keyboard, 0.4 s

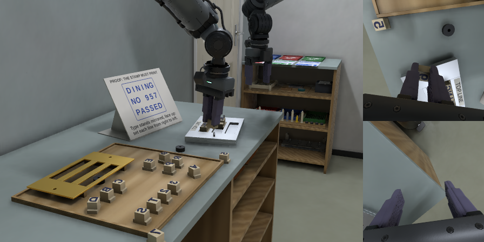R 286 269 1471, 0 100 0, 87 0 48, 74. L 81 296 1040, -7 99 7, -73 -10 68, 20. Base. Camera 382, 0 28 96, 100 1 0

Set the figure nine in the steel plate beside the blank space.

L> d27 f7 w99 i1 q23 j2 x10
